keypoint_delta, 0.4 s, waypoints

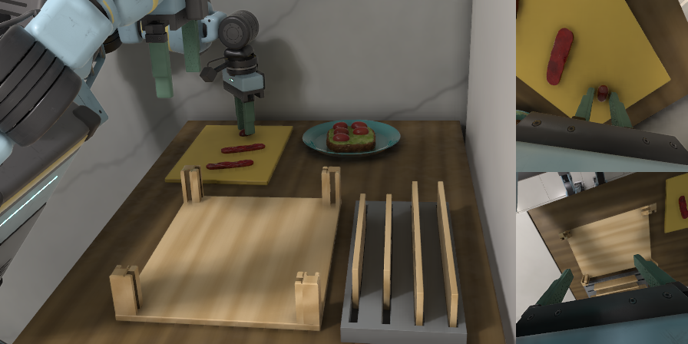R -123 264 969, 0 100 0, 22 0 98, 110. L -59 527 1492, 0 100 -1, -41 1 91, 28. Base. Camera 557, -2 39 92, 100 6 0

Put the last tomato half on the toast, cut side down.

R500500500 L500504500 B500500500
